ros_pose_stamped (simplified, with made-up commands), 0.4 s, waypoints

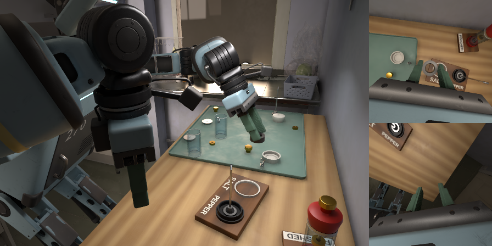R 438 -351 1041, 0 0 -100, 49 -87 0, 39. L 628 -20 979, 47 -16 -86, -32 -95 0, 37. Base. Camera 579 -619 1272, -22 89 -41, 98 21 -5
right_pose: {position: {x: 0.4384, y: -0.3509, z: 1.0414}, orientation: {x: 0.967, y: 0.254, z: -0.001, w: 0.002}}
right_gripper: {position: 0.0390}
left_pose: {position: {x: 0.6283, y: -0.0199, z: 0.9793}, orientation: {x: 0.953, y: -0.157, z: 0.256, w: 0.044}}
left_gripper: {position: 0.0370}
base: {forward: 0.0000, left: 0.0000, turn_left: 0.000}

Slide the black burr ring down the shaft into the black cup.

right_pose: {position: {x: 0.4383, y: -0.3510, z: 1.0414}, orientation: {x: 0.967, y: 0.254, z: -0.001, w: 0.001}}
left_pose: {position: {x: 0.5675, y: -0.1688, z: 1.0113}, orientation: {x: 0.952, y: -0.167, z: 0.254, w: 0.045}}
left_gripper: {position: 0.0321}
base: {forward: 0.0000, left: 0.0001, turn_left: 0.000}
